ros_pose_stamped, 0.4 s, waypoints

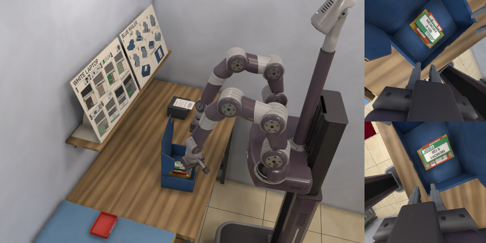R 383 -89 922, 1 22 -98, 96 -26 -5, 28. L 388 90 926, 4 -27 -96, -79 -60 13, 24. Base. Camera 272 1290 2174, 11 -77 -62, -98 -18 4
right_pose: {position: {x: 0.3827, y: -0.0889, z: 0.9220}, orientation: {x: -0.791, y: -0.602, z: -0.072, w: 0.084}}
right_gripper: {position: 0.0282}
left_pose: {position: {x: 0.3883, y: 0.0902, z: 0.9258}, orientation: {x: 0.892, y: -0.432, z: 0.079, w: 0.112}}
left_gripper: {position: 0.0242}
base: {forward: 0.0000, left: 0.0000, turn_left: 0.000}

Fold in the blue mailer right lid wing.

right_pose: {position: {x: 0.4026, y: -0.1720, z: 0.9312}, orientation: {x: -0.915, y: -0.379, z: -0.084, w: 0.109}}
left_pose: {position: {x: 0.3756, y: 0.0448, z: 0.9146}, orientation: {x: 0.769, y: -0.631, z: 0.066, w: 0.080}}
base: {forward: 0.0002, left: -0.0002, turn_left: 0.000}
